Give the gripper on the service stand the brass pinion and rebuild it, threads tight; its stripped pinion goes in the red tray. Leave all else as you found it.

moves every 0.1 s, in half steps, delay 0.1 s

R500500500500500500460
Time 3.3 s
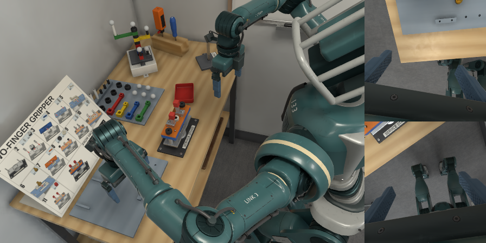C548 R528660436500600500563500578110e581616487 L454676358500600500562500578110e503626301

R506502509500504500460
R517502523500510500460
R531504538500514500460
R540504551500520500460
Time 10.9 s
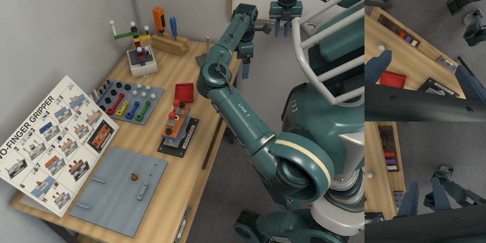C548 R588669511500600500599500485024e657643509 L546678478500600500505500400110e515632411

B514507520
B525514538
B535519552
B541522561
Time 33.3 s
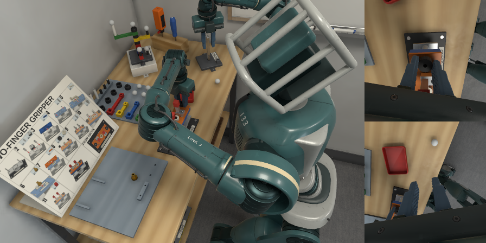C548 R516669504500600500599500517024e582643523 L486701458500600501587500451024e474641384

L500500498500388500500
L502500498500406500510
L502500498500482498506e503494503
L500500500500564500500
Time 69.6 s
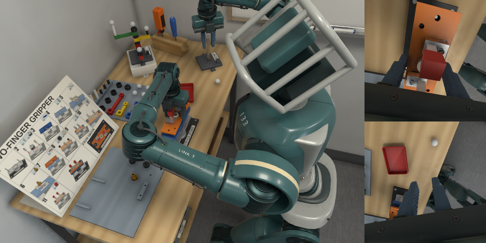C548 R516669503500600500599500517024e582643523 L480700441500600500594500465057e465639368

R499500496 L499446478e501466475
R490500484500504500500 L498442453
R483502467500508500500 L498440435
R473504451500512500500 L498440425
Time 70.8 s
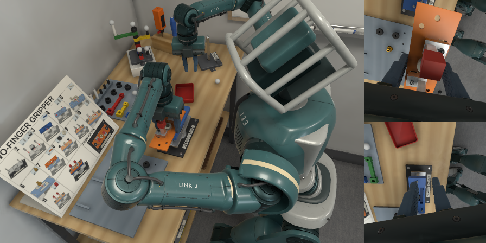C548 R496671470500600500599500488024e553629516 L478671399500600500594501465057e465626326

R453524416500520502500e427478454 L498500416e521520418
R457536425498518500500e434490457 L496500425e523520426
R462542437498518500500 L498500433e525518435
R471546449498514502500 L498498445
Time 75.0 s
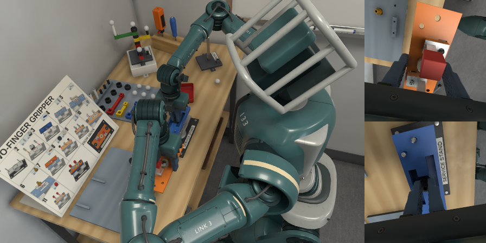C548 R480705443500600500594500466011e524635501 L477671368500600500594500465057e475635296

R500484500
R500478500
R500466502
R502458508
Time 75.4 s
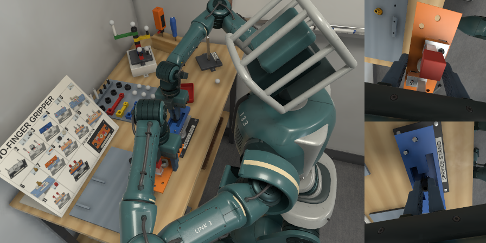C548 R480701443500600500594500466011e525632500 L477671368500600500594500465057e475635296

R503460534
R507470562 L500498500
R510486586
R514500601e566512549 L500498500
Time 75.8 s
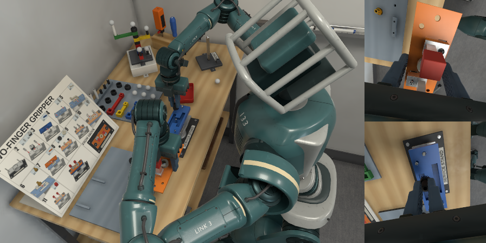C548 R481693452500600500594500466011e531630505 L477671368500600500594500465057e475635296

R515508607
R515508607502502500500
R515508607
R515508607
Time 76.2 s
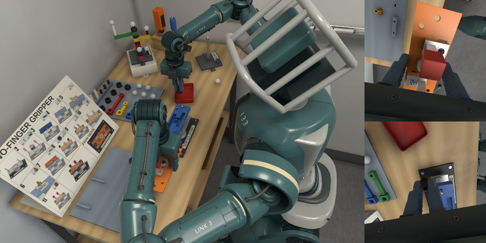C548 R484695476500600500594500465011e545635515 L477671368500600500594500465057e475635296

R514512601
R511520592e545516517
R508538568
R504554538
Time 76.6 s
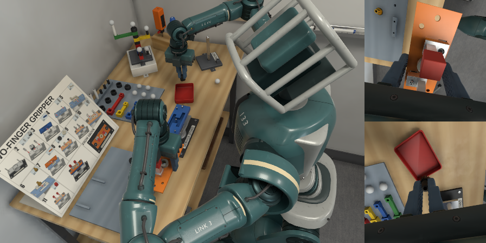C548 R487699497500600500594500465011e557640520 L477671368500600500594500465057e475635296

R501560516
R501556504
R500546500
R500534500
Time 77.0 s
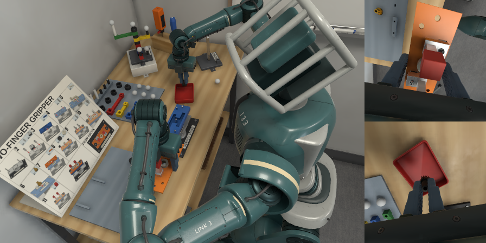C548 R488711500500600500594500465011e558644521 L477671368500600500594500465057e475635296

R500518500
hold
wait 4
R502498500
hold
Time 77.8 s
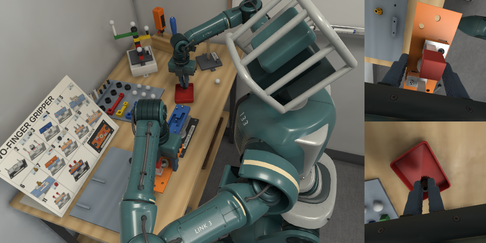C548 R488715500500600500594500465011e558646522 L477671368500600500594500465057e475635296

hold
hold
R500518500
R500536500
R500540500
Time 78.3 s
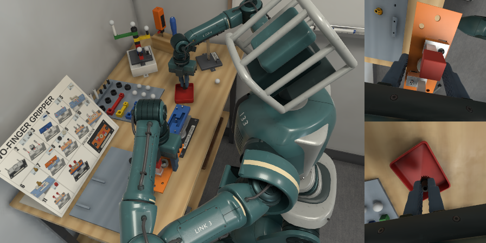C548 R488716500500600500594500465011e558647522 L477671368500600500594500465057e475635296

R500536500
R500528500
R500520500500500502515e496502499
Re498494498
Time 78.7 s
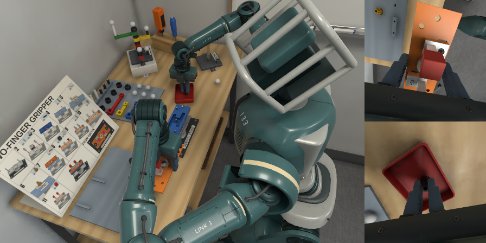C548 R488724500500600500594500465011e556649522 L477671368500600500594500465057e475635296

hold
hold
hold
hold
R500482500
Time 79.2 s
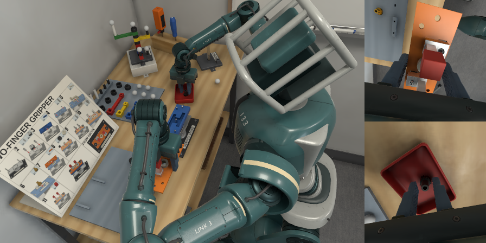C548 R488725500500600500594501465026e556648521 L477671368500600500594500465057e475635296

R500460500
R500440500
R500428500
R499414494
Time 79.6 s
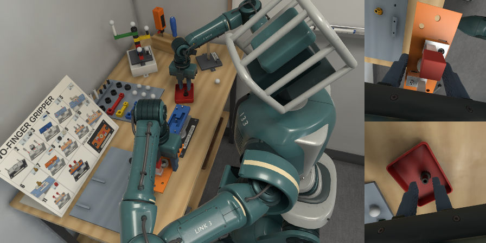C548 R488717500499600500594501465026e558646522 L477671368500600500594500465057e475635296

R495408485500500498500
R481426457
R466456429e448466478
R460480410e434470471
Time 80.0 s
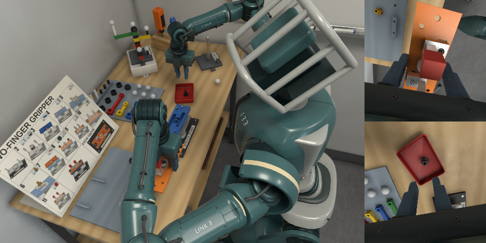C548 R486699495500600500594500465026e556641520 L477671368500600500594500465057e475635296

R459494404e429478466
R457500403e426482461
R457502403
R457502403
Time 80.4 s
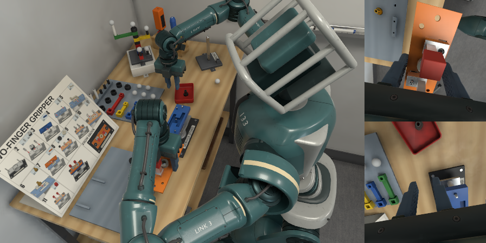C548 R477696475500600501594500465026e540635513 L477671368500600500594500465057e475635296

R459500403
R459500404
R457500405e437492436
R457500405e440492429
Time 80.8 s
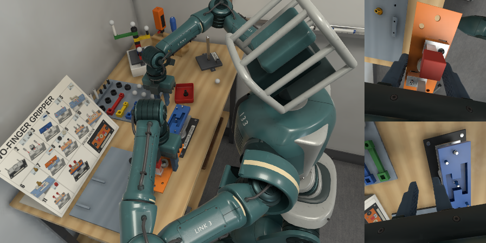C548 R467696454500600501594500465026e524633500 L477671368500600500594500465057e475635296

R459500404
R459502404498500500500
R457502405
R458504407
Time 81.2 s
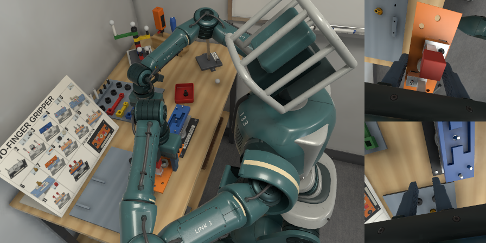C548 R458696433501600500594500465026e511633484 L477671368500600500594500465057e475635296

R459510406
R463520414
R465530422
R469534433
